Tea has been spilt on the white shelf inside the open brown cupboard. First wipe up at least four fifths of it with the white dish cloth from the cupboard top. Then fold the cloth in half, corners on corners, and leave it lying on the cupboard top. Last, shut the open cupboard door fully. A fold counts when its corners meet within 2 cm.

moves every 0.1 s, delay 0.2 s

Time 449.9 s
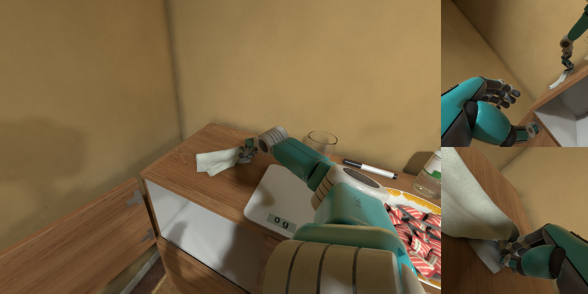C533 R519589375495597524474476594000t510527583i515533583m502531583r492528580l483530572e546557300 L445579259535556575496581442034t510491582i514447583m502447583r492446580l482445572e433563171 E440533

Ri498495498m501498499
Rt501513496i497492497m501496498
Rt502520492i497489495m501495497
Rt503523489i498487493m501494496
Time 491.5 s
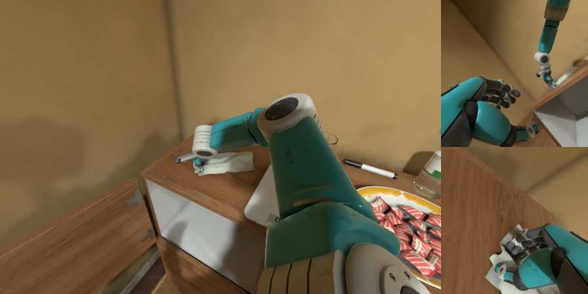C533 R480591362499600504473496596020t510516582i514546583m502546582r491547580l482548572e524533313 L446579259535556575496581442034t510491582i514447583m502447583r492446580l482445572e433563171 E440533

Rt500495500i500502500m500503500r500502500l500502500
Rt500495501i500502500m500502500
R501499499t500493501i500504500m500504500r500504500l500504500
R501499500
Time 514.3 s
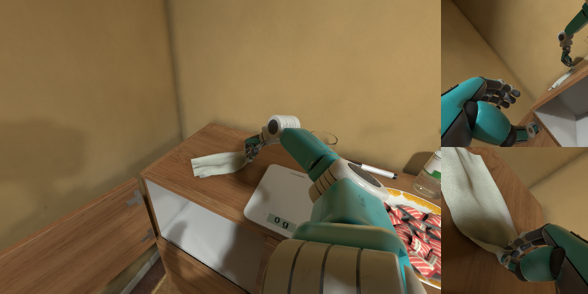C533 R520586369497600506446494584000t510528581i514537582m503538582r492533580l482535572e546555301 L445579259535556575496581442034t510491582i514447583m502447583r492446580l482445572e433563171 E440533

hold
hold
hold
hold
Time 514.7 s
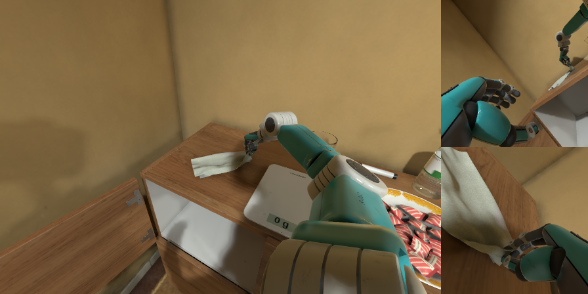C533 R520584370497600506451493587000t510528581i514537582m503538582r492533580l482535572e545554302 L446579259535556575496581442034t510491582i514447583m502447583r492446580l482445572e433563171 E440533

hold
hold
hold
hold
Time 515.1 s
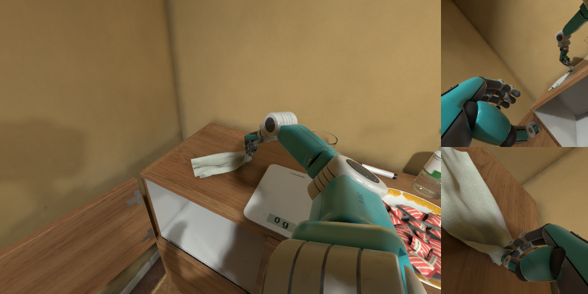C533 R520584370497600506451493587000t510528581i514537582m503538582r492533580l482535572e545554302 L445579259535556575496581442034t510491582i514447583m502447583r492446580l482445572e433563171 E440533

hold
hold
hold
hold
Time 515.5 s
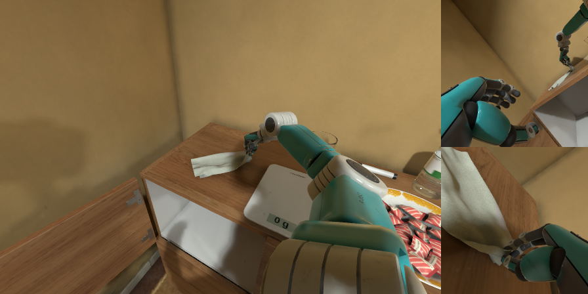C533 R520584370497600506451493587000t510528581i514537582m503538582r492533580l482535572e545554302 L445579259535556575496581442034t510491582i514447583m502447583r492446580l482445572e433563171 E440533

hold
hold
hold
hold
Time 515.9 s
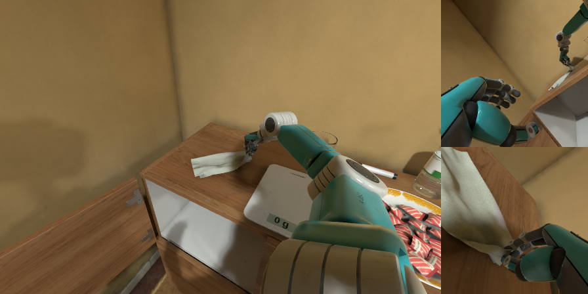C533 R520584370497600506451493587000t510528581i514537582m503538582r492533580l482535572e545554302 L445579259535556575496581442034t510491582i514447583m502447583r492446580l482445572e433563171 E440533

hold
R502501496501502501500
R504502493501504501500
R505502491501504501500
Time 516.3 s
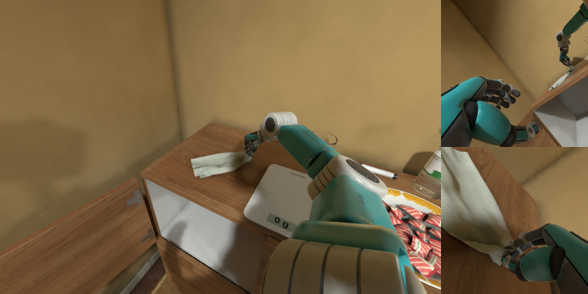C533 R520584370497600506451493587000t510528581i514537582m503538582r492533580l482535572e545554302 L445579259535556575496581442034t510491582i514447583m502447583r492446580l482445572e433563171 E440533

R505502491501504500500
R505502491502505500500
R505502492502505501500m500500501
R504501494t501499500i500499500r500501500l500501500
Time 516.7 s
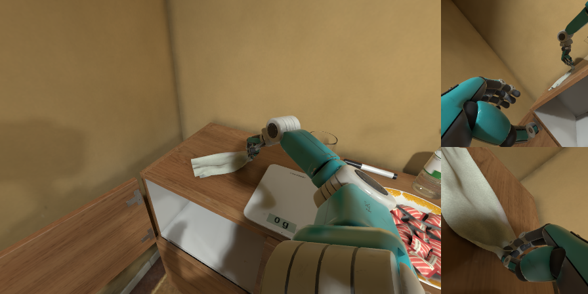C533 R521586368497600508456491590000t510528581i514537582m503538582r492533580l482535572e548557299 L445579259535556575496581442034t510491582i514447583m502447583r492446580l482445572e433563171 E440533

R502500496t500494501i500503500m500503501r500506500l499506500
R501499497t500492501i500505500m500504500r500508500l500509500
R501499497t500491501i500507500m500506500l500508500
R501499496t500493500i500506500m500505500r500507500l500506500
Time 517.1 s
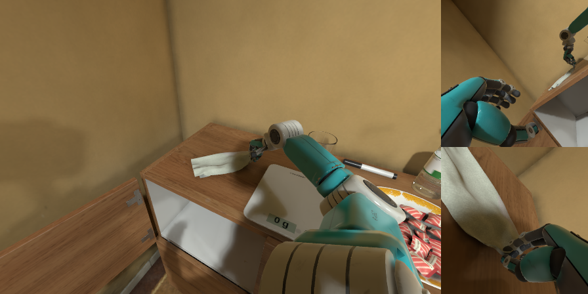C533 R523586366496599510460489591001t510527581i514537582m503539583r492535580l481536572e550559296 L445579259535556575496581442034t510491582i514447583m502447583r492446580l482445572e433563172 E440533

Rt500494500i500506500m500505500r500507500l500506500
R501499497t500495500i500505500m500504500r500506500l501505500
R501499497500501500500t500494500i500506500m500505500r500507500l501506500
R501497500500503500500m500504500
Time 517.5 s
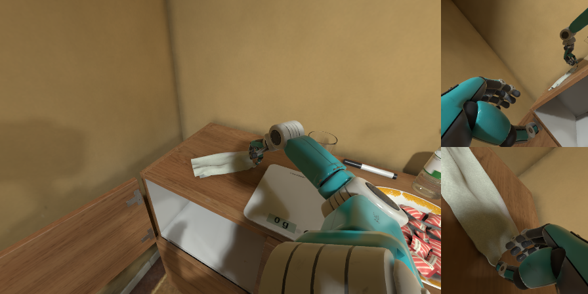C533 R523586365496599510460489591018t510517582i514545582m503545583r492544580l481546572e550560296 L445579259535556575496581442034t510491582i514447583m502447583r492446580l482445572e433563171 E440533

R500493504500505500500t500494500i500505500m500506500r500506500l500506500
R499492506500506500500m500504500
R499492506500506500500t500495500i500505500m500505500r500505500l500505500
R499492506500506500500
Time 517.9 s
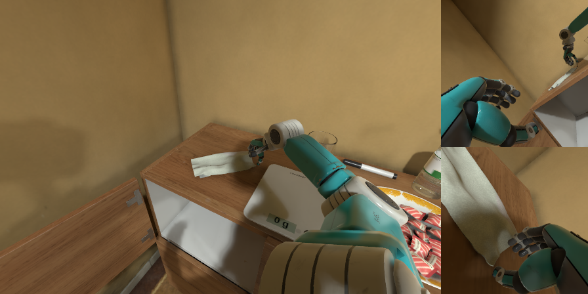C533 R523585366497599510464490593030t510511582i514551582m503551583r492551580l482552572e550559296 L445579259535556575496581442034t510491582i514447583m502447583r492446580l482445572e433563172 E440533

R499492505501506500500
hold
R500497500
hold
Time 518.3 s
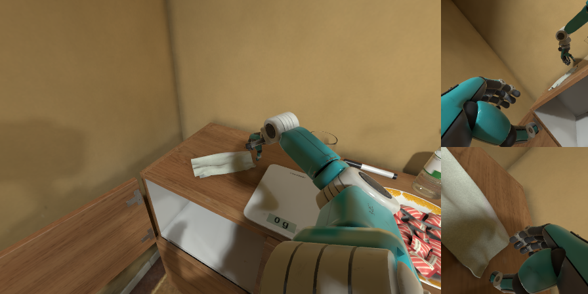C533 R523582369498599510473490596039t510507582i514556582m503555583r492556580l482557572e548557299 L445579259535556575496581442034t510491582i514447583m502447583r492446580l482445572e433563171 E440533

hold
hold
hold
hold
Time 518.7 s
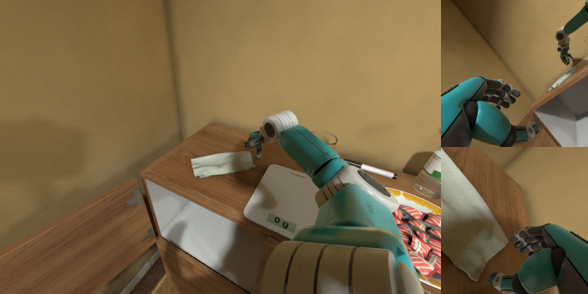C533 R522582369498599511473489596039t510507582i514556582m503555583r492556580l482557572e548556299 L445579259535556575496581442034t510491582i514447583m502447583r492446580l482445572e433563171 E440533

R500500499
hold
hold
hold
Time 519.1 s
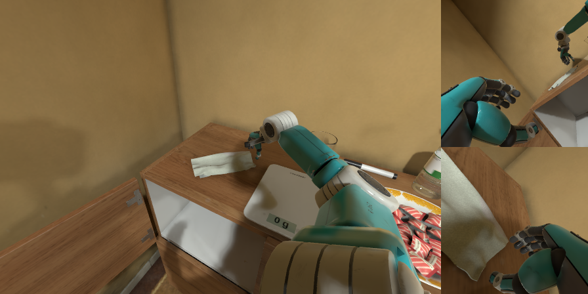C533 R522582369498599511473489596039t510507582i514556582m503555583r492556580l482557572e548556299 L445579259535556575496581442034t510491582i514447583m502447583r492446580l482445572e433563171 E440533

Rt500498500i500502500m500501500
Rt500491501i500510499m500506500r500502500l500501499
Rt500481497i500521494m500517497r500511499l499506498
Rt500475492i500525491m500524493r500521495l498515493
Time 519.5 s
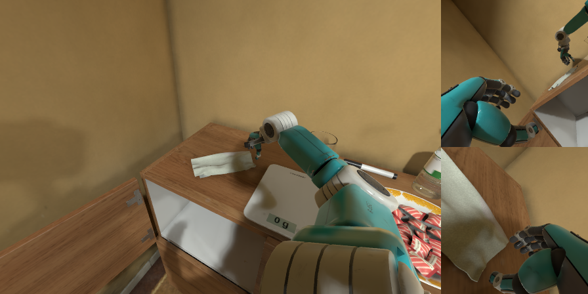C533 R522582369498599511473489596040t510506582i514556582m503556583r492556580l482557572e548556299 L445579259535556575496581442034t510491582i514447583m502447583r492446580l482445572e433563171 E440533

Rt500478488i500522489m500523491r500523492l498520488
Rr500521490l499518486
Rt501494495m500509494
Rt500498497r500507495
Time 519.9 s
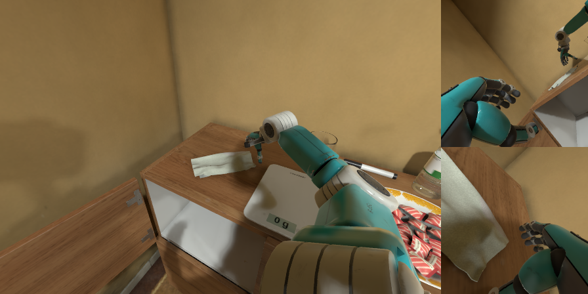C533 R522582369498599511473489596063t510481576i514582574m502579577r492575576l480571566e548556299 L445579259535556575496581442034t510491582i514447583m502447583r492446580l482445572e433563171 E440533

Rl500503496
Rt500501500i500498501m500498501r500498501l500500499
R501499498500501500500t500504503i500497502
R502500497t500504504i500495504m500496504r500495504l501498503
